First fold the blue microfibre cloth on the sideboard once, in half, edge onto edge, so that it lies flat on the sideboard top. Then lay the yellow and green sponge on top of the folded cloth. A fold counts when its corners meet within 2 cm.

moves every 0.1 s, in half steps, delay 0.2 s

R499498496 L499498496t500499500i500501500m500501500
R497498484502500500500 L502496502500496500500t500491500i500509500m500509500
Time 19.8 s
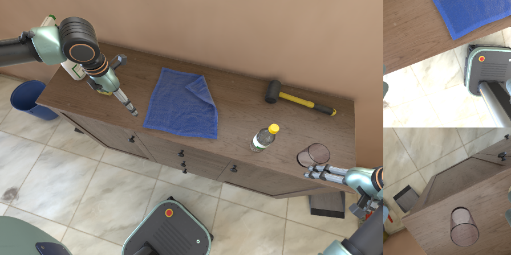C568 R596640261500600500424500565126t500425646i512574647m488574647e547606203 L441639330500600500576500434126t500575645i512426647m488426647e371567296

R491498467507500496500 L510494510500490500500t500488500i500512500m500512500
R487500450511500495500 L522494516500482500500t500489500i500511500m500511500
R484500436511500495500 L531492522502476500500t500491500i500511500m500511500
R484500438511500494500 L541490530502472500500t500493500i500511500m500511500
R487498452509500496500 L545490535500468502500t500494500i500511500m500511500
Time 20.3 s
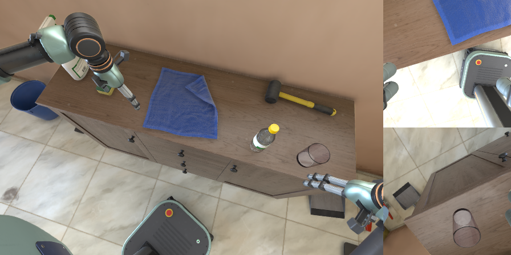C568 R594640253503600505424498565126t500425646i512574647m488574647e545610196 L445639334500600499582499442108t500563646i512438647m488438647e374576294

R491498469506500499500 L547492539500466502500t500494500i500511500m500511500
R497500488502500500500 L547492539500466500500t500494500i500511500m500511500
L547492537500466500500t500493500i500511500m500511500
L545492537502466500500t500492500i500511500m500511500
L543490538502466500500t500491500i500505500m500505500
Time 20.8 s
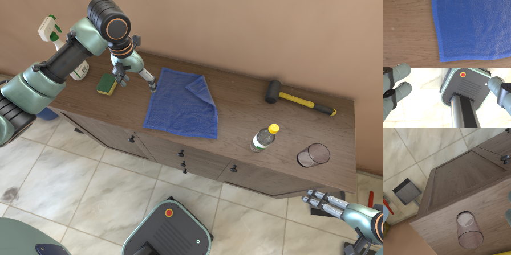C568 R591640245506599511424497565126t500425646i512574647m488574647e542614182 L457637344500600499595499470083t500554646i512454647m488454647e397597293

L543488538502464502500t500491500i500505500m500505500
L545490537502464502500t500491500i500504500m500504500
L547490537502466500500t500491500
L547490537500466500500t500499499i500504499m500504499
L545490537500466500500t500491498i500510498m500510498
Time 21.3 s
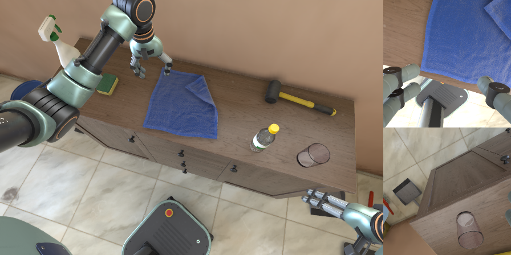C568 R591640245506599511424497565126t500425646i512574647m488574647e542614182 L470635355500600500600500503061t500541646i512463647m488463647e419602297

L543492536502466500500t500497499i500502499m500502499
L543490538502466500500t500490499i500506500m500506500
L545490537502466500500t500501501i500495501m500495501
R499498496 L545490537502466500500i500496501m500496501
L543490536502468500500
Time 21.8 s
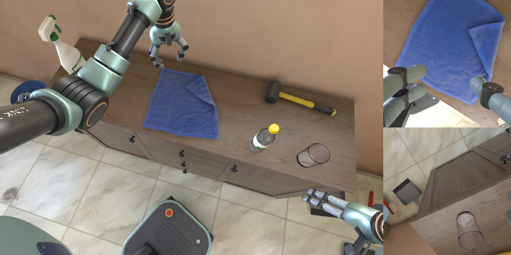C568 R591640245506599511424497565126t500425646i512574647m488574647e542614182 L483633366500600499594500535046t500533645i512470646m488470646e437597302

L537490531502472500500
L529492522502478500500
L520494518500482500500
L510496508500490500500
hold
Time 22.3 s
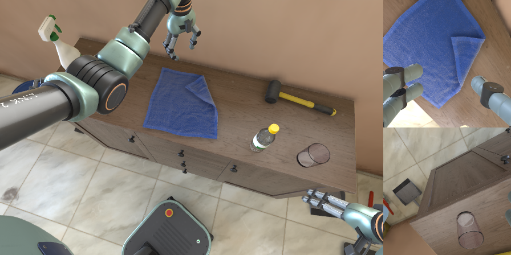C568 R591640245506599511424497565126t500425646i512574647m488574647e542614182 L493631374500600500581500558053t500536646i512466647m488466647e451588307

L500498498
hold
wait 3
R499498496 L497496495
hold
hold
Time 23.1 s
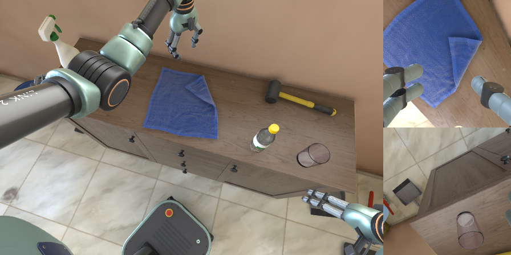C568 R591640245506599511424497565126t500425646i512574647m488574647e542614181 L494631375500600500580500560053t500536646i512466647m488466647e453586308

hold
hold
R500504498e500506502 L500504498e502502502
R500514498e500516502 L500514498e502512502
R500526498e500526502 L500524498e502524502
R500534498e500536502 L500534498e502534502
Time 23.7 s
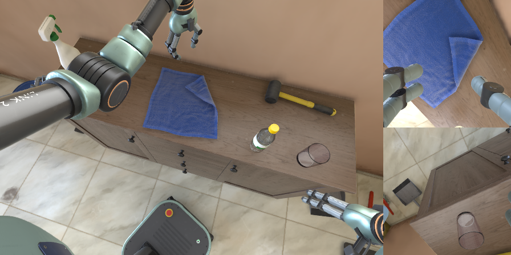C568 R591641245506599511424497565126t500425646i512574647m488574647e542615181 L494632375500600500580500560053t500536646i512466647m488466647e452587308

R500542498e500540502 L500540498e502538502
R500550498e498542500 L497550497e502542500
R498546498e498542500 L497546497e502540500
R498542498e498540502 L500540498e502538502
R500540498e500540502 L500538498e504538501
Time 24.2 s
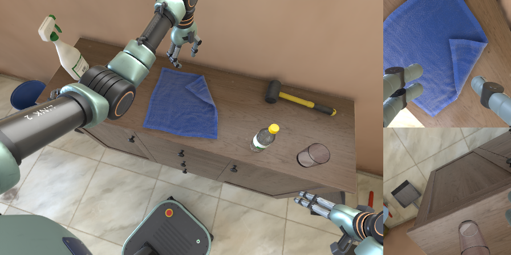C568 R591653245506599511424497565126t500425646i512574647m488574647e542624181 L494644375500600500580500560053t500536646i512466647m488466647e452597308

R500538498e502540502 L499538496e502538502
R500536498e502540502 L500538498e502538502
R500540498e500542502 L500540498e502538502
R500538498e500540502 L498536498e502538502
R498538498e500540502 L498536498e502538502
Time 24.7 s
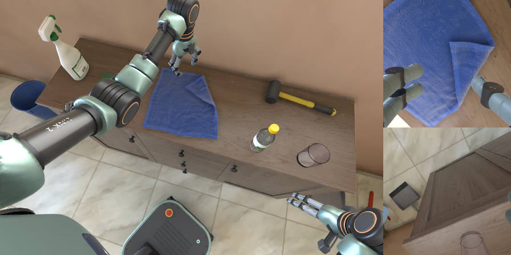C568 R591664245506599511424497565126t500425646i512574647m488574647e542636181 L494655375500600500580500560053t500536646i512466647m488466647e453608308

R498538498e500540502 L497538497e502538502
R500538498e500540502 L499538496e502538502
R500538498e502540502 L500536498e502536502
R500538498e502540502 L500536498e502536502
R500540498e500540502 L500540498e502540502
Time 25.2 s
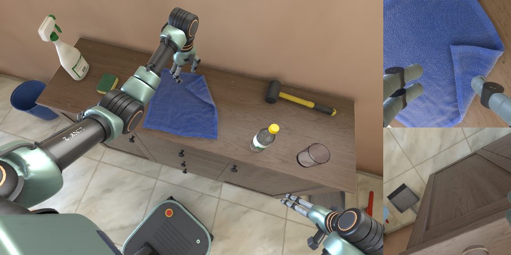C568 R591675245506599511424497565126t500425646i512574647m488574647e542647181 L494666375500600500580500560053t500536646i512466647m488466647e452620308

R500540498e500542502 L498540498e502540502
R500540498e500542502 L498540498e502540502
R500538498e500540502 L500538498e502538502
R500536498e500540502 L500536498e502538502
R498532498e503540503 L499530496e502538502
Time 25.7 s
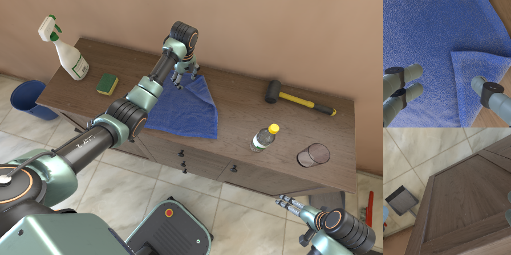C568 R591687245506599511424497565126t500425646i512574647m488574647e542658181 L494677375500600500580500560053t500536646i512466647m488466647e452631308

R498522498e505536505 L500522498e503534503
R500512498e503520503 L500512498e502518502
hold
hold
hold
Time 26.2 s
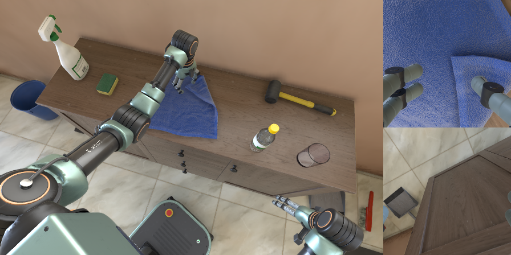C568 R591693245506599511424497565126t500425646i512574647m488574647e542668181 L494684375500600500580500560053t500536646i512466647m488466647e453640308

hold
Lt500499500i500501500m500501500
L500502500502498500500t500496500i500503500m500503500
L502504500t500499500i500501500m500501500
L504506499502496498500i500501500m500501500
L504506501502496498500
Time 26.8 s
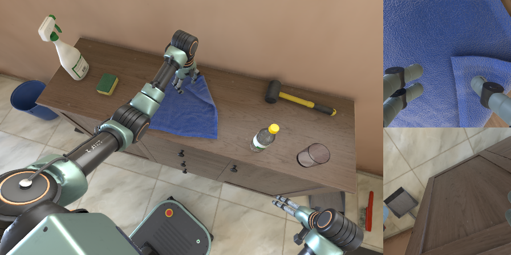C568 R591693244506599511424497565126t500425646i512574647m488574647e542668181 L494684375500600500579500561052t500535646i512466647m488466647e453640308

L504508501502496498500
L504508501502496498500
L504508499502496498500
L504506501502496498500
L504506501502496498500
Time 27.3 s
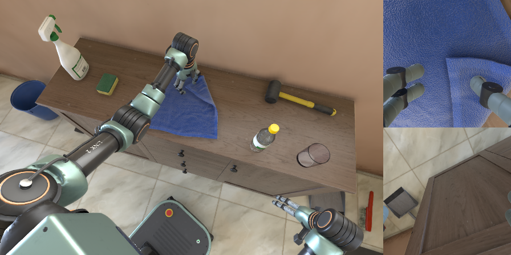C568 R591693244506599511424497565126t500425646i512574647m488574647e542668181 L496687376502600502577497564050t500534646i512467647m488467647e453640308

L504506501503496497500
L504508501
L504508501502496498500
L502506500
L500508498
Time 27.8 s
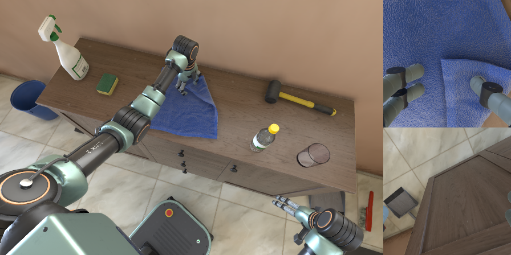C568 R591693244506599511424497565126t500425646i512574647m488574647e542668181 L497689377504600504575495566050t500534646i512467647m488467647e453641307

L500508498
L500508498
L500508498
L498510498
L498510498
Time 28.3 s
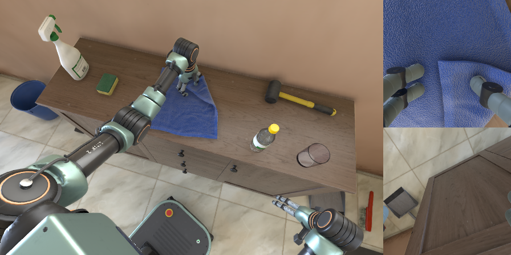C568 R591693244506599511424497565126t500425646i512574647m488574647e542668181 L498692377505600504574494567050t500534646i512467647m488467647e453641307

L500496498
L500496498
Lt500499500
hold
hold
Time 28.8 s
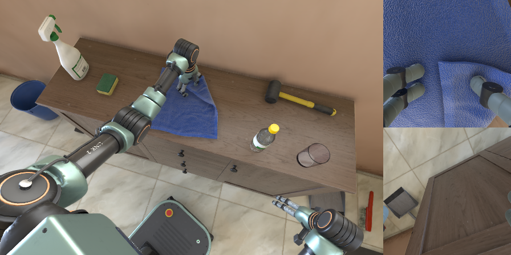C568 R591694244506599511424497565126t500425646i512574647m488574647e542668181 L498693377504600504574494567050t500535646i512467647m488467647e453641307

hold
L498502498495500507500
L498502500492500512500
L502500500t500494499i500504500m500504500
L502500500497500503500t500488497i500509498m500509498
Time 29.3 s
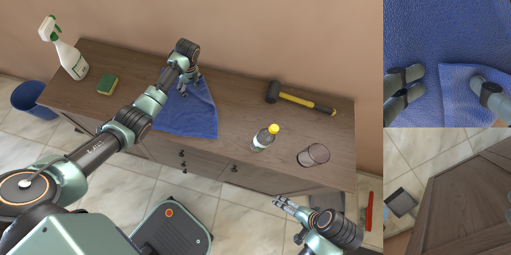C568 R591693244506599511424497565126t500425646i512574647m488574647e542668181 L498693377501600501574498567050t500534646i512467647m488467647e455640308

L502500502t500480495i500515497m500515497
L502500502t500476492i500519495m500519495
L502498502t500481494i500516496m500516496
L504498501t500488497i500511498m500512498
L504498501t500497501i500505500m500505500
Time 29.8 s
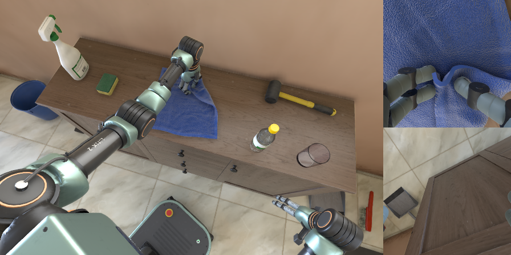C568 R591694244506599511424497565126t500425646i512574647m488574647e542668181 L498693378499600499574501567013t500513640i512483643m488483643e458635310

L505496503t500501503i500502502m500502502
L503496503t500502503i500500502m500500502
L502498502t500502502
L502498502t500501502i500501501
L505498503t500500501i500502500m500502500
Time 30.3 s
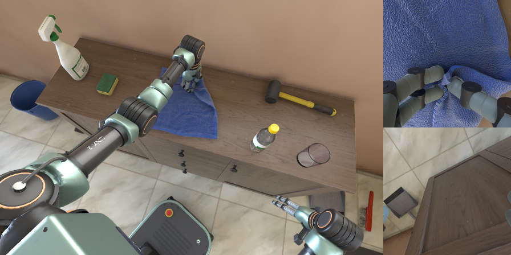C568 R591693244506599511424497565126t500425646i512574647m488574647e542668181 L500693379499600499574501567004t500509642i512488644m488489644e460632311

L505498503500500502500t500496499i500505499m500505499
L502498502
Lt500497499i500503499m500504499
Lt500499500i500501500m500501500
Lt500498500i500502500m500502500
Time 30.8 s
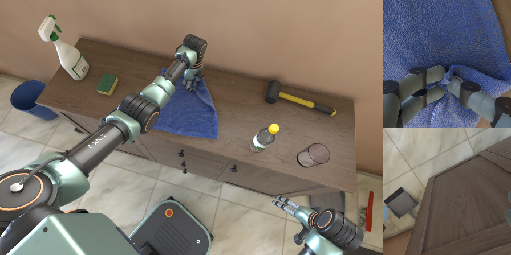C568 R591694244506599511424497565126t500425646i512574647m488574647e542668181 L501693380498600499574502567001t500508642i512490645m488490644e462629312

Lt500491496i500508497m500508497
L498498498t500484492i500514494m500514494
L494484501t500484492i500514494
L489468505500502500500t500484492m500513495
L485462507502508500500i500513494
L484460510504514501500i500514494
L483466508507520503500
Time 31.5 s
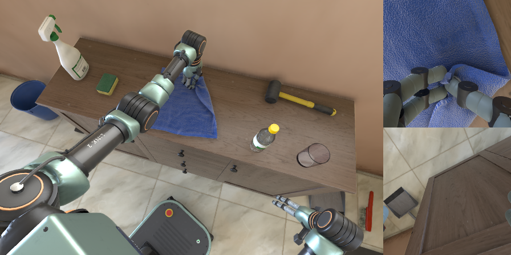C568 R591694244506599511424497565126t500425646i512574647m488574647e542668181 L500689381498600499575502566000t500506642i512492645m488493644e461629312

L485474507511526502500t500484491m500513494
L487482507511530502500
L487486507511532504500
L487488505513532503500
L487490505513532503500
